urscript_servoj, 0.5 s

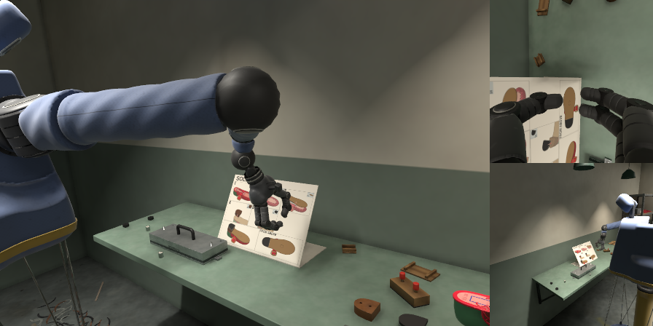R joints 108 78 -120 124 -70 -30 -39, 647 -568 186, 39 -23 -89, -90 11 -42, 26, tips 0 -25 159, 15 23 160, -15 24 160. Torso joints 799. Base. Camera -291 -1168 620, 77 61 -20, 60 -79 -8
servoj([1.8826, 1.3677, -2.0904, 2.1559, -1.2189, -0.5252, -0.6816])
rq_move(212)
set_thumb([0.000, -0.025, 0.159])
set_index([0.015, 0.023, 0.160])
set_middle([-0.015, 0.024, 0.160])
set_torso([0.799])
set_base([0.000, 0.000, 0.0000])

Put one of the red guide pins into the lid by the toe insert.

servoj([1.8798, 1.4704, -2.0728, 1.9126, -1.1683, -0.4369, -0.8432])
rq_move(211)
set_index([0.015, 0.024, 0.160])
set_middle([-0.015, 0.024, 0.159])
set_torso([0.798])
set_base([0.000, 0.000, -0.0003])
